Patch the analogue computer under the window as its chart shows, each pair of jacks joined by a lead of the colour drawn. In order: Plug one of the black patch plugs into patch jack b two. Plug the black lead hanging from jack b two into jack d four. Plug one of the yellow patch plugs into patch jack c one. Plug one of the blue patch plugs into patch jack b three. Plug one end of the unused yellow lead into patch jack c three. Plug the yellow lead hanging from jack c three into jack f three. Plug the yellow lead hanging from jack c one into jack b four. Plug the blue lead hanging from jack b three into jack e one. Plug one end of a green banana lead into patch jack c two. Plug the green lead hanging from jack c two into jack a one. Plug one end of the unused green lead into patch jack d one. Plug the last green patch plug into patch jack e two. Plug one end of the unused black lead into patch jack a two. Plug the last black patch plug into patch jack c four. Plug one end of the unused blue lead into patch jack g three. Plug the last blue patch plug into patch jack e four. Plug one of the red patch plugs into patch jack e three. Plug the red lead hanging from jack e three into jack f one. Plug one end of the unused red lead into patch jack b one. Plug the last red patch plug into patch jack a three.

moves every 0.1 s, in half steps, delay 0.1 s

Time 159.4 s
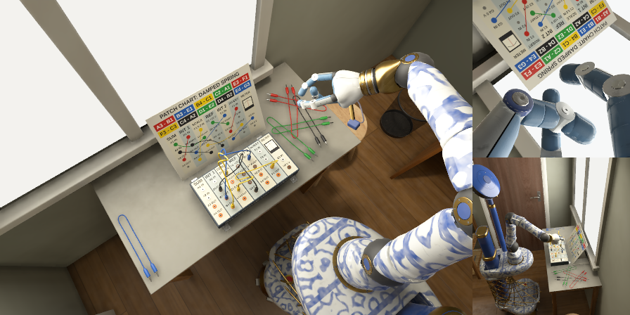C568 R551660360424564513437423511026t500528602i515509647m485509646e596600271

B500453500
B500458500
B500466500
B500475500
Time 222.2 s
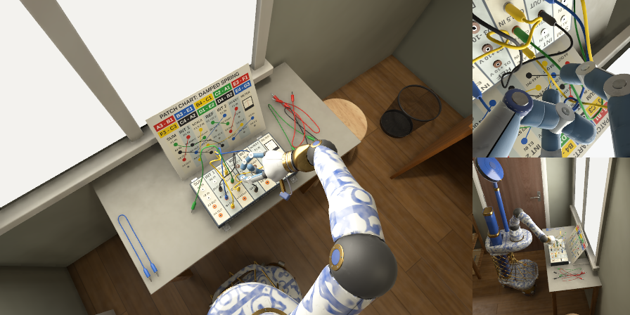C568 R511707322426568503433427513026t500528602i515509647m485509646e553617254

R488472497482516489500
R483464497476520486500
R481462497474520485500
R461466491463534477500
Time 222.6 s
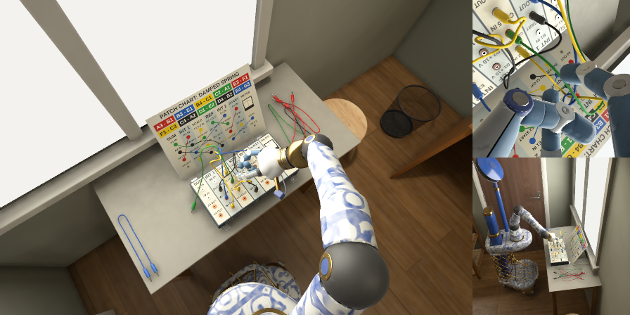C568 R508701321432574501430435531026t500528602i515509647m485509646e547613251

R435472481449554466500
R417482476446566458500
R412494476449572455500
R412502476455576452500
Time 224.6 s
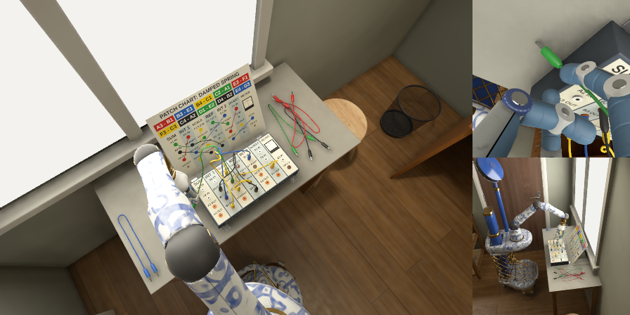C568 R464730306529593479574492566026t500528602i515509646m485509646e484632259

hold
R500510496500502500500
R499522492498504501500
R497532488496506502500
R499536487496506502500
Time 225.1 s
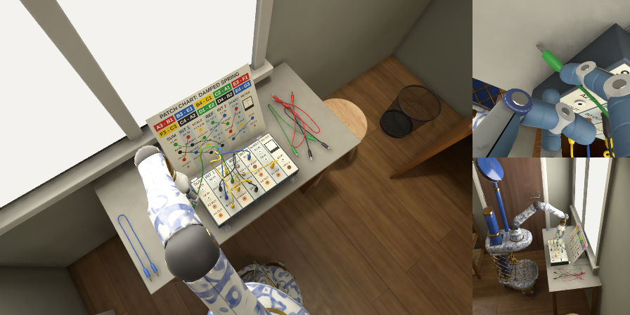C568 R463732305528593478575493565026t500528602i515509646m485509646e484633260

R507534492496504502500
R514528498
R512518501
R505506502
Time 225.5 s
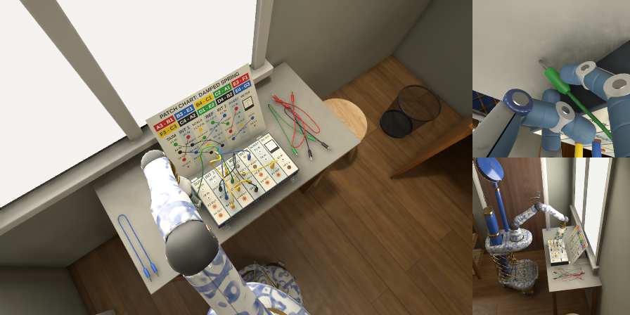C568 R465740303527593475577495563026t500528602i515509646m485509646e483636262

hold
hold
Ri497498500m504498500
Ri480488489m520489489
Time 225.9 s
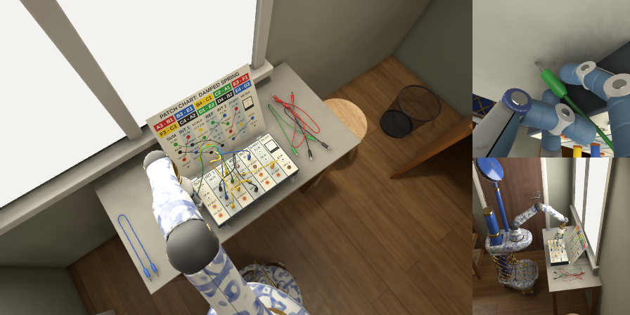C568 R465740304527593475577495563025t500528602i515509647m485508646e484636262

hold
Ri477488484m522488484
Ri475493483m524493483
Ri476496484m525496484
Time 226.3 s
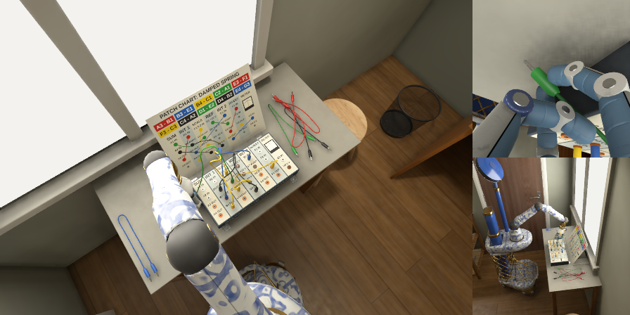C568 R465740304527593475577495563016t500528602i510498643m490499643e484636262

Ri476498485
hold
hold
R500482500
R503462501504500498500
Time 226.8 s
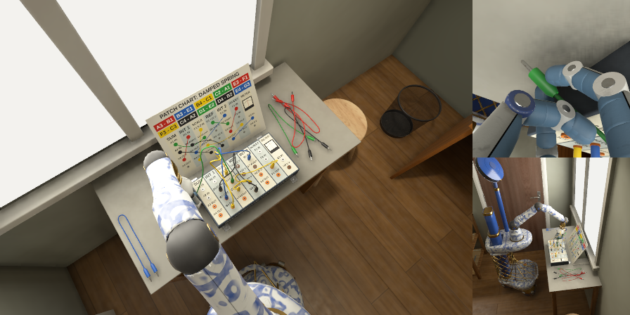C568 R465740304527593475577495563016t500528602i509498642m490498642e484636262

R507446506515496493500
R512434512529492487500
R519434522550486475500
R527438530568480465500
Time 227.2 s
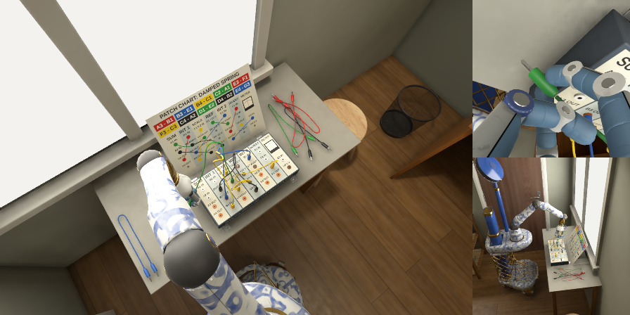C568 R467729305531594486575484564016t500528602i509498642m490498642e484628255

R527442532572478461500
R528450533572480461500e458488416
R522482530556484468500e455512444
R514514522537490479500
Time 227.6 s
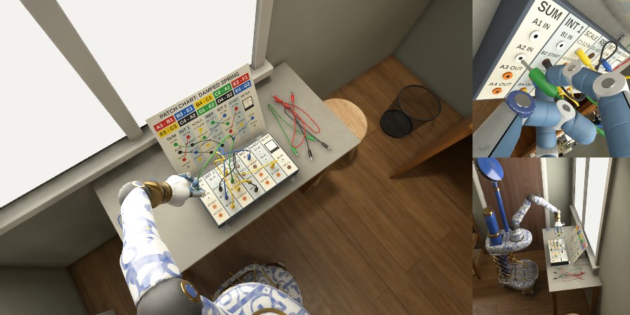C568 R474716315554573542553432550016t500528602i509498642m490498642e475622233

R508532514519494489500
R503534503
R502522499
R500506500501500497500
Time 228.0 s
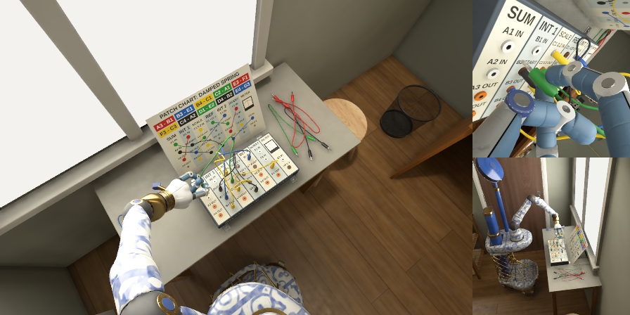C568 R476722317557564552547423543016t500528602i509498642m490498642e469627232

R500500500
hold
hold
R497502499
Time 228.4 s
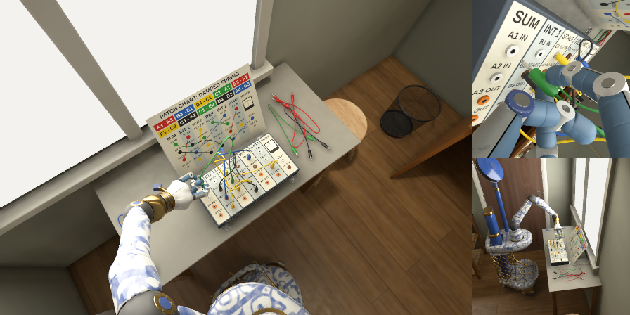C568 R476722317558563552546422543016t500528602i509498642m490498642e468628232

R496506500
R496508500
R495510498
R497510497
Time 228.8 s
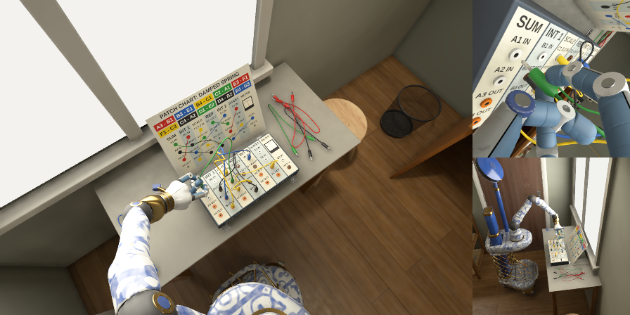C568 R475723317558563552546422543016t500528602i509498642m490498642e468629232

R500510500
R502510499
R502510499
R502510499
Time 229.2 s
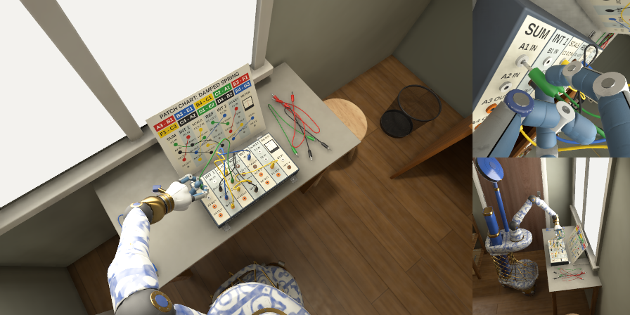C568 R475726317557563552546422543016t500528602i509498642m490498642e466630233

R500510500
R500510500
R500508500
R502508499
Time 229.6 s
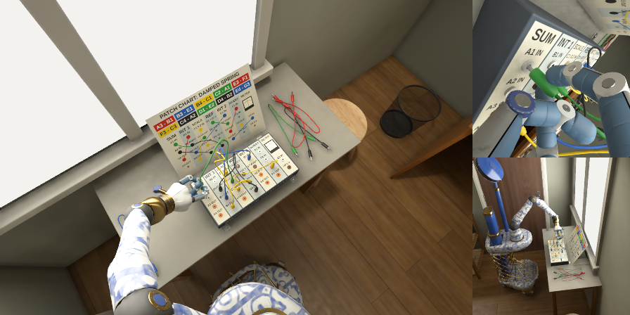C568 R475728317558563552546422543016t500528602i509498642m490499642e465631233

R500508500
hold
hold
Ri496501497m505501496
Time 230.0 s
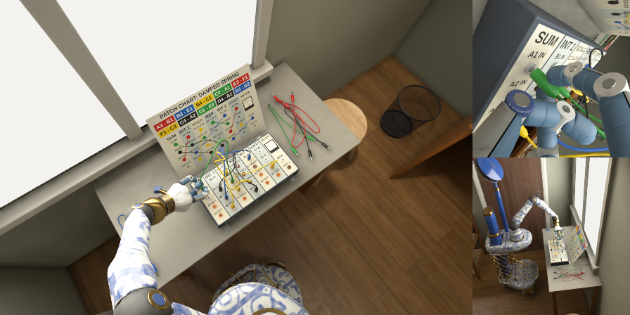C568 R475728317558563553546422542015t500528602i509499642m490499642e465632233

Ri512507499m488507499
Rm489506498
Ri512506498m488506498
Ri504504503m496504503
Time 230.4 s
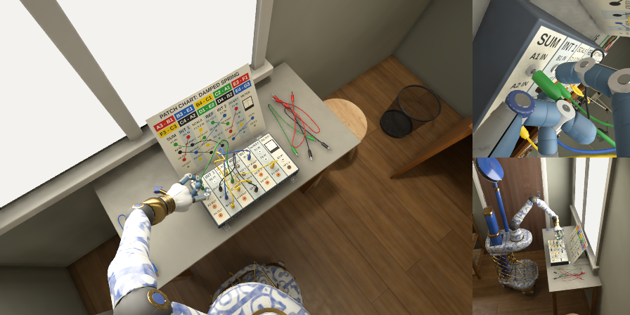C568 R475729317557563552546422543030t500528602i520505641m480505640e465632233

Ri498503505m503503505
Ri494501504m507501504
Ri495501503m506500503
Ri496500501
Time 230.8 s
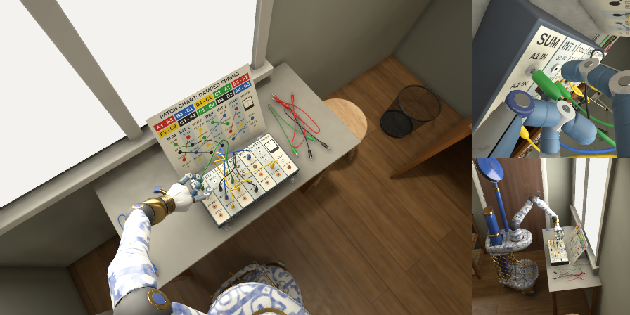C568 R475729317558563552546422543029t500528602i518508645m483508645e465632233

Rm502500501
hold
hold
R497492497
R492484493
